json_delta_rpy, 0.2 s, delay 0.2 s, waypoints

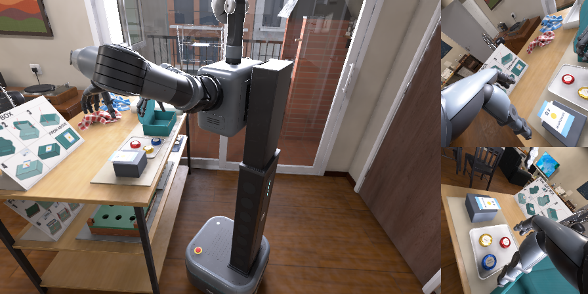R 500 9 205, -1 0 -100, 46 89 -1, 96, tips 17 -13 122, 29 106 123, 6 107 125, -18 107 121. L 467 298 311, 0 0 -100, -100 -1 0, 96, tips 17 13 122, 29 -106 123, 6 -107 125, -18 -107 121. Base. Camera -350 801 679, 41 -75 -52, -87 -50 4

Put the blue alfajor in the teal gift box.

{"right": {"position": {"x": 0.0, "y": 0.0, "z": -43.4}, "rotation": {"roll": 0.0, "pitch": 0.1, "yaw": -0.4}, "thumb": {"thumb_x": 0.0, "thumb_y": 0.1, "thumb_z": 0.0}, "index": {"index_x": 0.0, "index_y": -0.1, "index_z": 0.0}}, "left": {"position": {"x": 0.3, "y": 0.1, "z": -43.8}, "rotation": {"roll": 0.1, "pitch": -0.1, "yaw": -0.4}}, "base": {"forward": 0.2, "left": 0.0, "turn_left": -0.1}}
